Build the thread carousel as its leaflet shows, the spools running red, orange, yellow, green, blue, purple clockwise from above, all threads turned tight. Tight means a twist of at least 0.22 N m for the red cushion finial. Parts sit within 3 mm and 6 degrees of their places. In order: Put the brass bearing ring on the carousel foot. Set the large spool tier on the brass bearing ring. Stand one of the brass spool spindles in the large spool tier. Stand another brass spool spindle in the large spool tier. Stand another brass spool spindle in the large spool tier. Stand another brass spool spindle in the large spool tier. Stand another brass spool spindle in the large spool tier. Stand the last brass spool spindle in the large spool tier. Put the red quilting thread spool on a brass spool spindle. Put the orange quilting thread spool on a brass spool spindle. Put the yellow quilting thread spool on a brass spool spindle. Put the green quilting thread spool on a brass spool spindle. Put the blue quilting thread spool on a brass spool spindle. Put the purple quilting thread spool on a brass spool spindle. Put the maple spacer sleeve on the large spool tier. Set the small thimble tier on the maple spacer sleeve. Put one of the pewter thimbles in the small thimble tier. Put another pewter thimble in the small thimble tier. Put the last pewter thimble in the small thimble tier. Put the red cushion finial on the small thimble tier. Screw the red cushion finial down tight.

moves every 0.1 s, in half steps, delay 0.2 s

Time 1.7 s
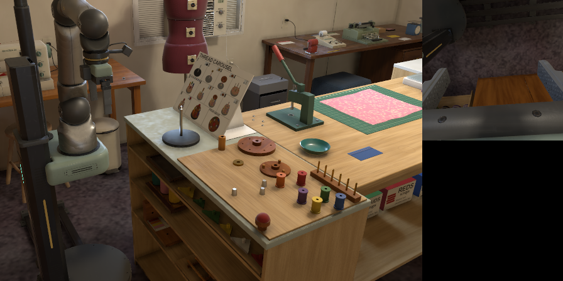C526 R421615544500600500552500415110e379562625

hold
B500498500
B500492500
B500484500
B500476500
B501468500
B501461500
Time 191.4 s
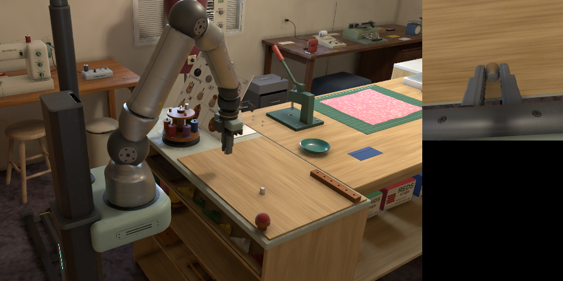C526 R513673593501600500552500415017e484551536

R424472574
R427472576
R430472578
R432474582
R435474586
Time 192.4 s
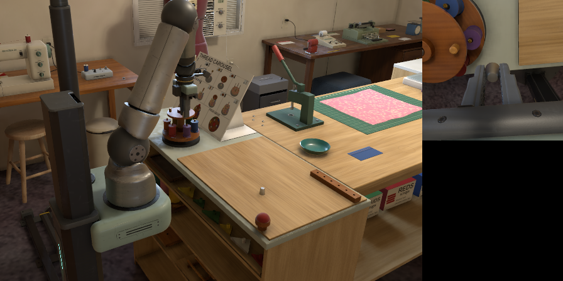C526 R475658637500600500552500415017e477553557

R453488570
R463496555
R475504536
R485510522
R493512510
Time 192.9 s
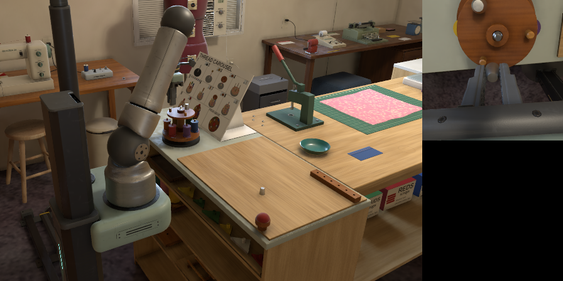C526 R462654656500600500552500415017e475560572

R498508503
hold
hold
hold
R501510498
R501520498
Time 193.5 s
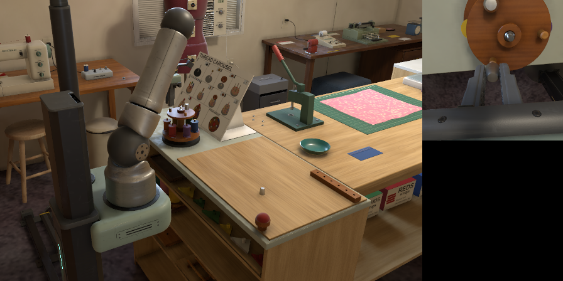C526 R460656658500600500552500415017e474562575

R500524500
R500524500
R500518500
R500512500
R500506500
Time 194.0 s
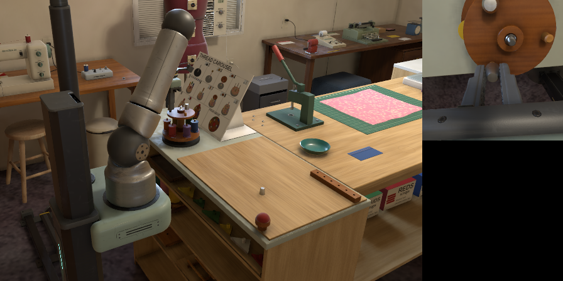C526 R461661658500600500552500415017e475564577

hold
hold
R500500500500500500510
R500500500500500500509
hold
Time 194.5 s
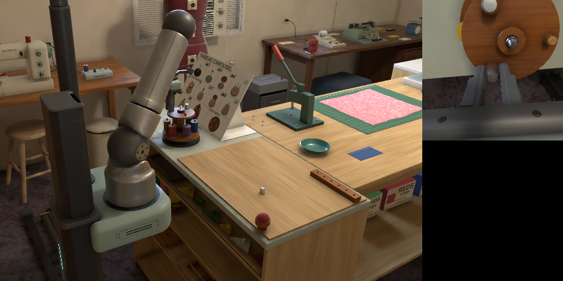C526 R461663658500600500552500415017e475564578

hold
R500496500
R500476500e506496492
R501456498
R506446494500502500500
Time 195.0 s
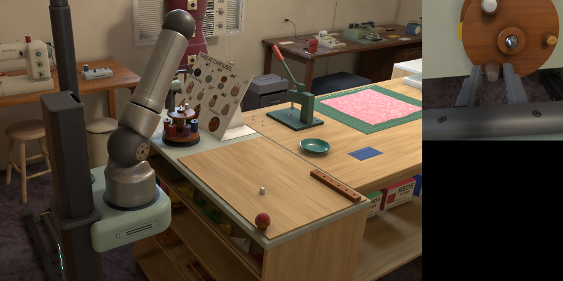C526 R460661658500600500552500415026e475564577

R512448486500506500503
R530468462500512500500
R549492439500514500500
R560508425500516500500
R564518420499518502500
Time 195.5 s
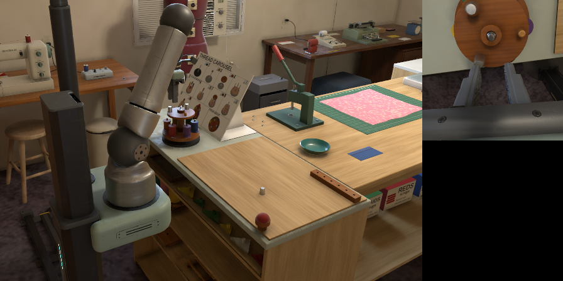C526 R465651652500600500547500412029e474559570

R566522419499520502500
R566522419500520500500
R565522421498520499500e501482452
R564522420498520499500e503486456
R566524419500518500500
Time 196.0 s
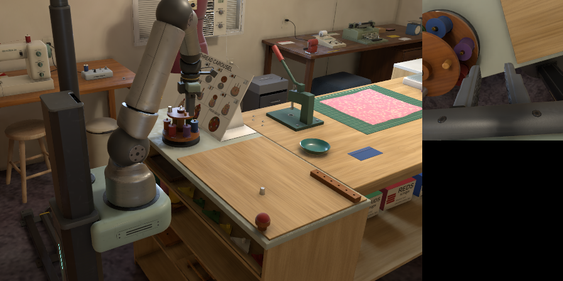C526 R483656630500600501530501405029e473551554

R565524418500518500500
R565522421500520500500
R565522421498520499500
R565522418498518499500
R566522419500518500500
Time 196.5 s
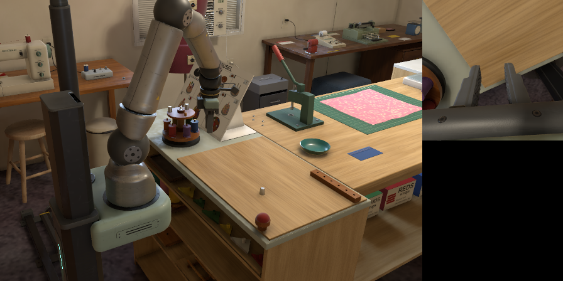C526 R501662608500600501512501401029e473548543

R566522419500520500500
R565522418500520500500
R564524420500518500500
R565524421498518499500
R565524421498520499500e532512474
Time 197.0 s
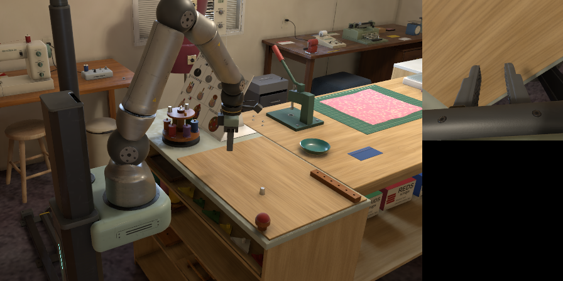C526 R519668585500600501494501400029e476547536

R564524420500520500500
R563526422500518500500
R559528431498516499500
R545530444498514499500
R534528457500512500500
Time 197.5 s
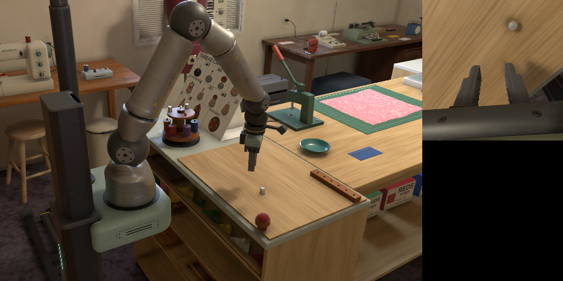C526 R538676562500600500475500403029e487552528

R521526473500508500500
R511522488
R505514496498502499500
R502508501
hold
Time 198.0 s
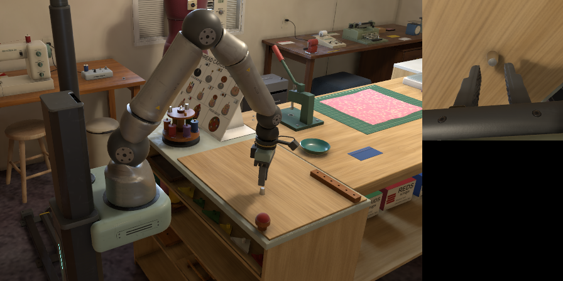C526 R544683555500600500469500405029e493555526

R500502500
hold
hold
R500518500
R501534498
R501536498
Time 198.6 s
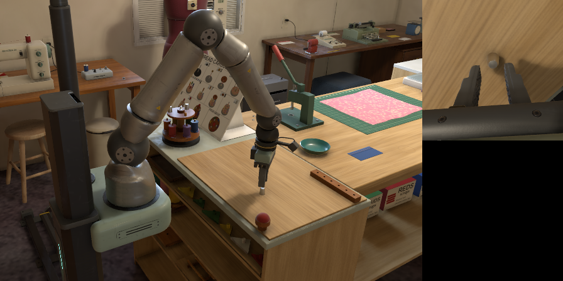C526 R544684555500600500468500405029e493555527

R500528500
R500516500
R500508500
hold
R500502500
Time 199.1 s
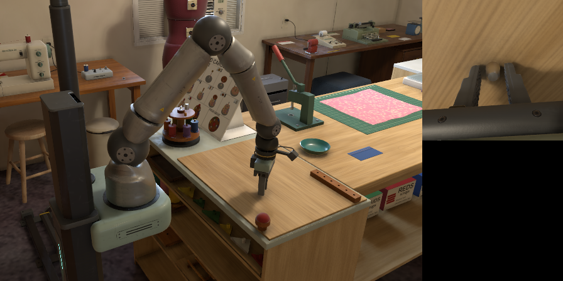C526 R544691555500600500468500405029e499559528

R501500498500500500471
R500500500
hold
R500500500
hold
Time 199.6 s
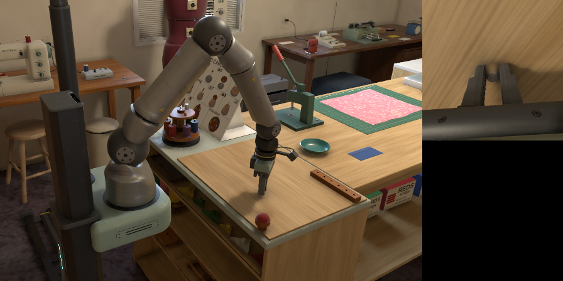C526 R544691555500600500468500405017e499559528

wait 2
R496480507
R486460517
R469452539e459474504
R455454564
R445458578
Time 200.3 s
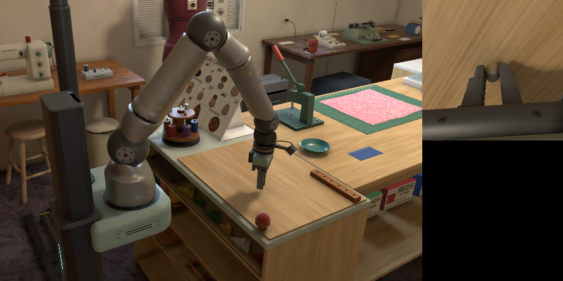C526 R542686558500600500468500405017e495557528

R439464584
R437468586
R436468587502500501500
R437470586
R437470586
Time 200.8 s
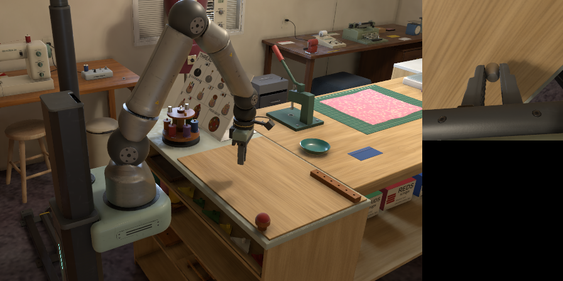C526 R526675580500600500468500405017e483551536

R439470587
R437470586
R439470587e488500525
R439470587e494502527
R437472586e493506532
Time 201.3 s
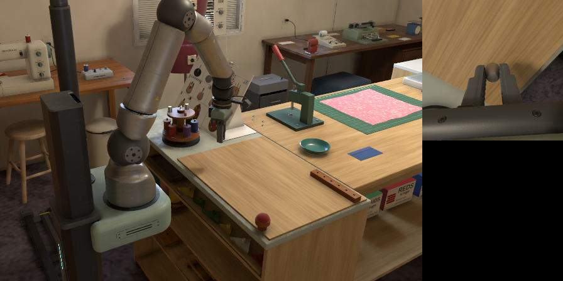C526 R507666606500600500468500405017e475549545

R436472587
R437470586
R437470586
R439474584
R442478582
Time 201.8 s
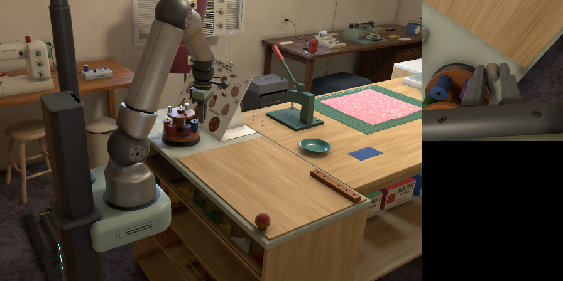C526 R491658627500600500468500405017e473550552

R451486569
R461492554
R473502537
R483510522
R493510510
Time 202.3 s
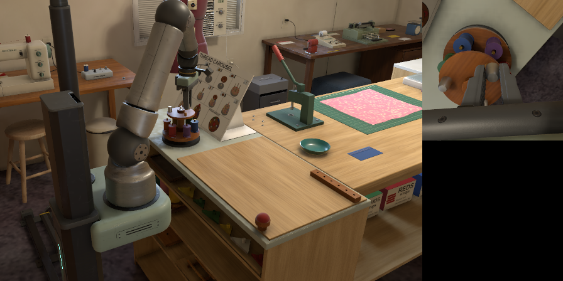C526 R477655647500600500468500405017e472555566

R499508502
hold
R500502500
hold
hold
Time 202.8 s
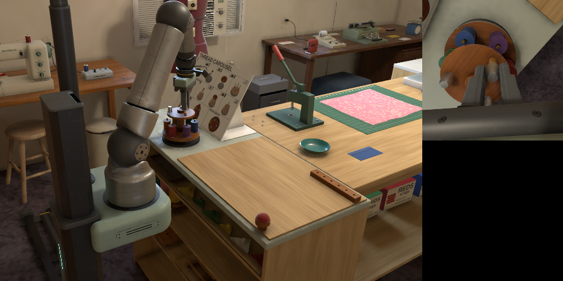C526 R476656648500600500468500405017e472556567

R500510500e509504504
R500520500
R503524499
R500522500
R500518500
R500514500
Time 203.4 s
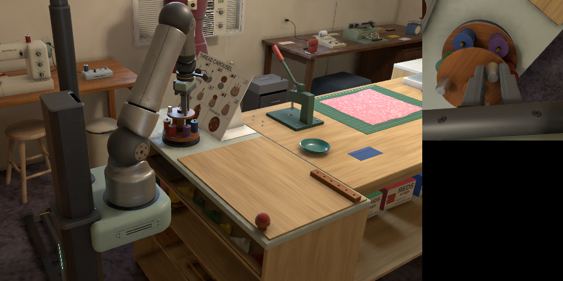C526 R476660648500600500468500405017e474557569

hold
hold
hold
R500500500500500500510
R500500500500500500509
